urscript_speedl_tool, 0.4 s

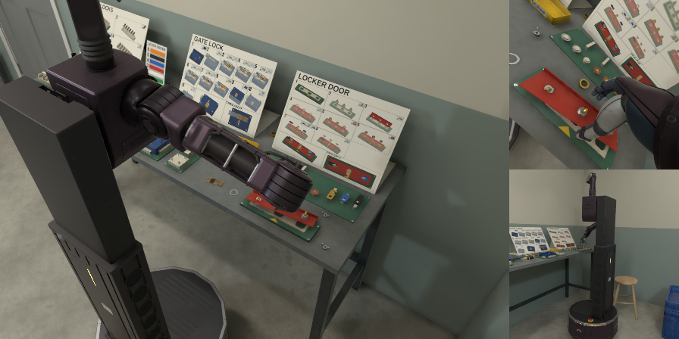R 88 933 860, -13 98 -13, 45 18 87, 67, tips 13 -1 105, 20 79 106, 5 79 105, -8 34 56, -18 33 50. Base. Camera 1803, 0 68 73, 100 0 0

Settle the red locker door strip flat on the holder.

speedl(in_tool([-0.002, 0.002, 0.005, 0.00, 0.00, 0.00]), a=5)
rq_move(42)
set_thumb([0.000, 0.000, 0.000])
set_index([0.000, 0.000, 0.000])
set_middle([0.000, 0.000, 0.000])
set_ring([0.000, 0.000, 0.000])
set_little([0.000, 0.000, 0.000])
set_base([0.000, 0.000, 0.000])
